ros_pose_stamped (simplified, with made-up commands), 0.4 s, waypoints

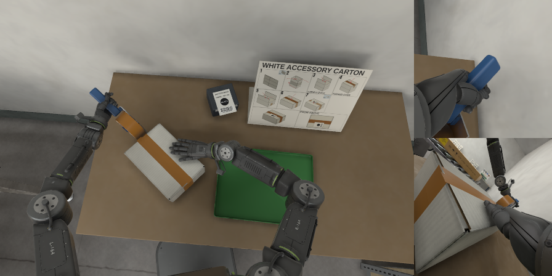R 511 -81 63, 16 31 -94, 28 90 35, 25, tips 47 87 63, 22 121 81, 4 129 85, -15 121 82, -33 104 70. L 777 180 183, 64 -74 20, -65 -39 65, 0, tips 29 -56 84, 18 -39 97, 4 -25 69, -8 -23 70, -18 -30 72. Base. Camera 237 -105 1066, 32 -5 -95, -17 -99 0
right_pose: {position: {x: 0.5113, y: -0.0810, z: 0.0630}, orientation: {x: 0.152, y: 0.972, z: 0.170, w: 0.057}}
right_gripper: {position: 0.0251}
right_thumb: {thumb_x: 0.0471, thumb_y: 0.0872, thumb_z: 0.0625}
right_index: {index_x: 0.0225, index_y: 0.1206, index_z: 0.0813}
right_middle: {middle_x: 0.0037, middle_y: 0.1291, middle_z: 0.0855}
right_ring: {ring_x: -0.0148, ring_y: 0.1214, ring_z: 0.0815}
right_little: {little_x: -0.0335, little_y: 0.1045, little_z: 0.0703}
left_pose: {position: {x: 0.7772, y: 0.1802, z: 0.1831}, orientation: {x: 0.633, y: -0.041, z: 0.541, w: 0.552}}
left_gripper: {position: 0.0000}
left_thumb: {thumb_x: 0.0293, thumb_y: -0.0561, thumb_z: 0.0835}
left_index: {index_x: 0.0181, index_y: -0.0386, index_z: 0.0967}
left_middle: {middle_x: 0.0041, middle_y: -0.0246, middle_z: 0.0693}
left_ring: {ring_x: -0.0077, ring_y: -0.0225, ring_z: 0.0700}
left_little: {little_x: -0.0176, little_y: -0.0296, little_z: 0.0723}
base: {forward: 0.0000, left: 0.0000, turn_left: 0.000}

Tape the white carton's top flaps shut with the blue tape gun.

right_pose: {position: {x: 0.5105, y: -0.0832, z: 0.0554}, orientation: {x: 0.152, y: 0.976, z: 0.150, w: 0.052}}
right_gripper: {position: 0.0108}
right_thumb: {thumb_x: 0.0471, thumb_y: 0.0873, thumb_z: 0.0625}
right_index: {index_x: 0.0233, index_y: 0.1104, index_z: 0.0900}
right_middle: {middle_x: 0.0047, middle_y: 0.1173, middle_z: 0.0962}
right_ring: {ring_x: -0.0147, ring_y: 0.1213, ring_z: 0.0816}
right_little: {little_x: -0.0335, little_y: 0.1040, little_z: 0.0702}
left_pose: {position: {x: 0.7693, y: 0.1694, z: 0.1911}, orientation: {x: 0.637, y: -0.054, z: 0.545, w: 0.543}}
left_thumb: {thumb_x: 0.0293, thumb_y: -0.0772, thumb_z: 0.0545}
left_index: {index_x: 0.0165, index_y: -0.0321, index_z: 0.0935}
left_middle: {middle_x: 0.0041, middle_y: -0.0255, middle_z: 0.0635}
left_ring: {ring_x: -0.0076, ring_y: -0.0223, ring_z: 0.0635}
left_little: {little_x: -0.0138, little_y: -0.0241, little_z: 0.0642}
base: {forward: 0.0000, left: -0.0001, turn_left: 0.000}
